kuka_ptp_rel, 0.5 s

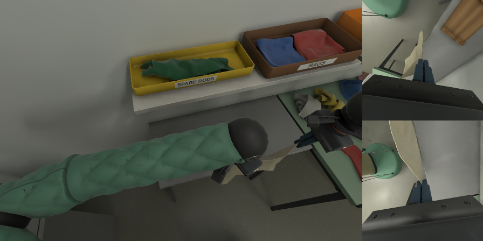R joints 81 63 -88 135 82 -76 -20, 560 -204 228, 7 20 -98, 100 2 8, 2. L joints 77 40 -83 132 76 -83 -159, 553 20 229, 8 -21 -98, 94 35 0, 2. Torso joints 704. Base. Camera 417 211 748, 52 -9 -85, -21 -98 -3

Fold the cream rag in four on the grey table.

R: PTP_REL {A1 -1.77, A2 -0.92, A3 -0.94, A4 -1.71, A5 -7.48, A6 2.49, A7 0.63}
R: GRIP(0.4)
L: PTP_REL {A1 -0.74, A2 -0.38, A3 -1.97, A4 -1.63, A5 -7.32, A6 0.80, A7 -0.43}
L: GRIP(0.0)
